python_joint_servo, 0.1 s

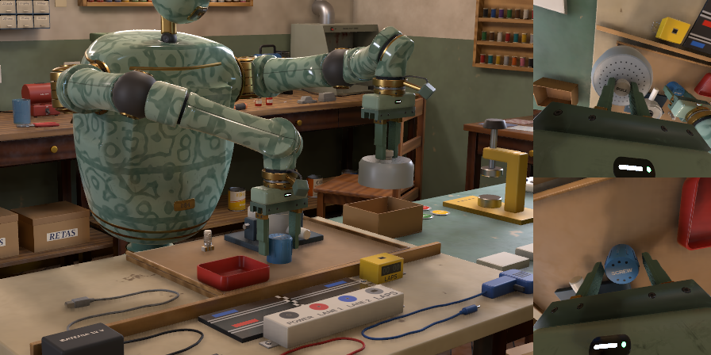R joints 106 11 -114 67 -101 85 -152, 588 -70 42, 1 0 -100, 2 -100 0, 68. L joints 108 12 -80 42 133 -129 77, 652 160 214, 0 0 -100, 1 -100 0, 25. Torso joints 268. Base. Camera 1870 -1165 533, -75 62 -21, 64 77 1
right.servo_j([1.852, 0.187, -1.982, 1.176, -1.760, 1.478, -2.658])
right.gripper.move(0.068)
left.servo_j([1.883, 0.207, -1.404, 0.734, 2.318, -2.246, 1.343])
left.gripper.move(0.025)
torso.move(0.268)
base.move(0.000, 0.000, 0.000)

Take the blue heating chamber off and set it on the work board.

right.servo_j([1.859, 0.187, -1.980, 1.175, -1.758, 1.485, -2.662])
left.gripper.move(0.000)
